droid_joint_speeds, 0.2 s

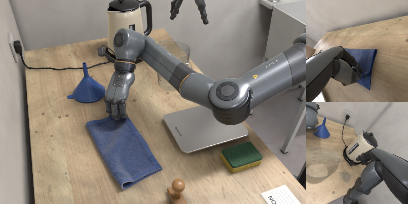R joints 88 44 -59 104 -117 94 -106, 507 38 215, 0 0 -100, 100 0 0, 96, tips 17 -13 122, 29 106 124, 6 107 125, -18 107 121. L joints 43 52 -41 85 37 -116 125, 599 411 36, 0 -1 -100, 19 -98 1, 0, tips 15 -42 122, 24 -52 124, 6 -56 126, -13 -49 121. Torso joints 665. Camera 207 993 657, 32 -70 -64, -91 -42 0

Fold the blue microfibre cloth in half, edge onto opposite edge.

[0.00, 0.00, 0.00, 0.00, 0.00, 0.00, 0.00, 0.00, 0.000, 0.000, 0.000, 0.000, 0.000, 0.000, 0.000, 0.000, 0.000, 0.000, 0.000, 0.000, 0.00, 0.00, 0.00, 0.00, 0.00, 0.00, 0.00, 0.92, -0.015, 0.155, 0.055, 0.010, -0.111, 0.030, 0.000, -0.086, 0.020, -0.010, -0.078, 0.010, 0.000]
